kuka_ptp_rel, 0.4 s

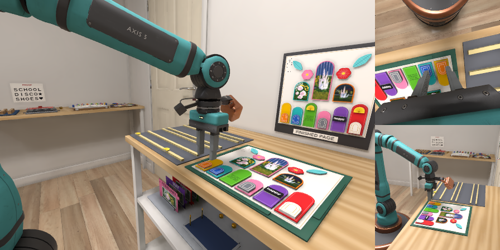R joints 51 -10 120 0 69 -16, 361 -370 55, 0 0 -100, 57 82 0, 40. Base. Camera -111 -457 249, 93 29 -23, 30 -95 1

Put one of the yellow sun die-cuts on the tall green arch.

PTP_REL {A1 -11.97, A2 -1.69, A3 1.20, A4 -0.02, A5 0.43, A6 11.98}
